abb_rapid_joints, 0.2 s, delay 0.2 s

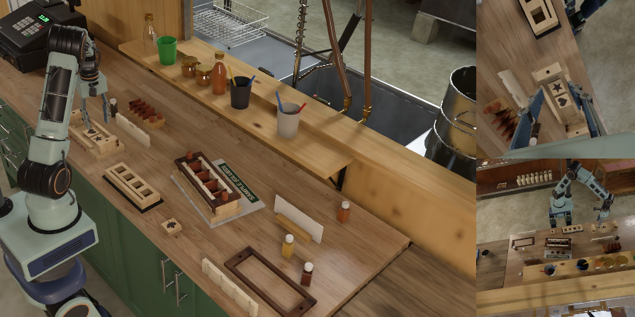R joints -29 31 23 96 -15 56 -23, 391 366 1049, 1 0 -100, -98 18 -1, 60. Torso joints 432. Base. Camera -349 -1091 2103, 57 55 -61, 72 -69 4
MoveAbsJ [-28.5,31.3,23.0,95.8,-14.7,55.6,-23.0], vmax, fine, tool0;
g_MoveTo 60.0;
Set_torso [432.1];
Set_base [0.0,0.0,0.0];

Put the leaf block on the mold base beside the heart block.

MoveAbsJ [-19.0,18.6,18.9,114.5,-8.3,48.2,-16.8], vmax, fine, tool0;
